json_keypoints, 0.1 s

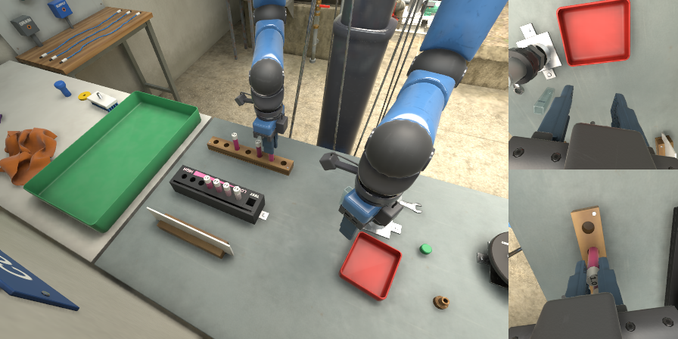R 311 -96 86, 0 0 -100, 100 8 0, 15. L 458 183 141, 0 0 -100, 92 -39 0, 50. Base. Camera 732 153 624, -48 -37 -79, -51 86 -9
{"right": {"points": [311.2, -96.5, 206.1, 293.3, -97.7, 86.1, 328.7, -94.8, 86.1]}, "left": {"points": [458.7, 183.0, 260.6, 490.9, 169.7, 140.5, 425.9, 196.9, 140.7]}, "base": [0.0, 0.0, 0.000]}

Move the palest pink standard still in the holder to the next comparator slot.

{"right": {"points": [317.1, -103.4, 239.8, 300.7, -104.4, 119.9, 333.0, -101.9, 119.8]}, "base": [0.1, 0.0, 0.000]}
